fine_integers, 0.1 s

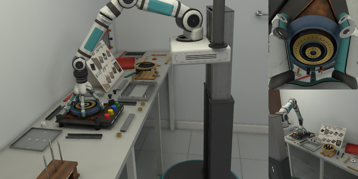R 637 178 69, 0 0 -100, 98 -20 0, 158, tips 0 -98 141, 94 -31 141, 59 81 140, -59 81 140, -94 -30 141. Base. Camera 202 1596 735, 11 -92 -37, -99 -8 -8
63660,17768,6879,-24324,-19881,-3,15810,0,-9846,14148,9445,-3080,14103,5889,8082,14036,-5888,8058,14048,-9412,-3023,14133,0,0,0

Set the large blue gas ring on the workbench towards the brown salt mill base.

63667,17772,6878,-24324,-19880,2,15810,0,-8746,14647,8345,-2680,14603,5289,7283,14637,-5288,7258,14648,-8312,-2723,14633,-8,3,0
